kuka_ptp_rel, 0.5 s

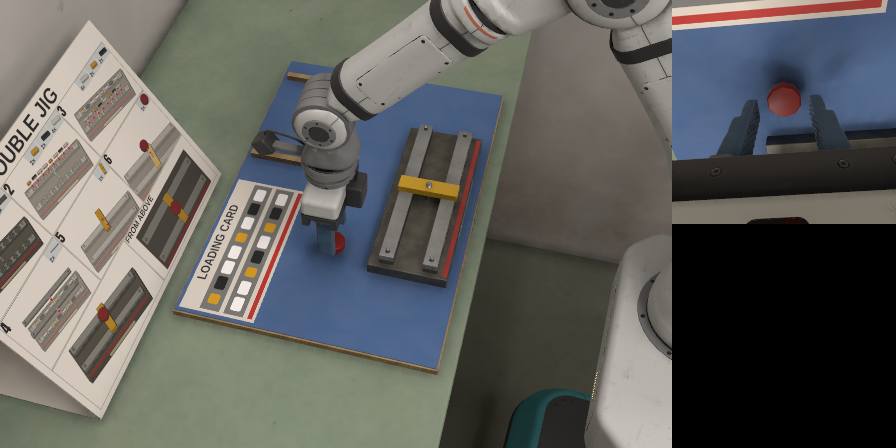R joints -5 26 111 0 43 1, 550 39 54, 1 0 -100, 7 -100 0, 45. Torso joints 429. Camera 269 738 991, 23 -59 -77, -94 -33 -3

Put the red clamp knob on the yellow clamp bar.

PTP_REL {A1 0.07, A2 1.52, A3 0.70, A4 -0.02, A5 -2.23, A6 0.21}
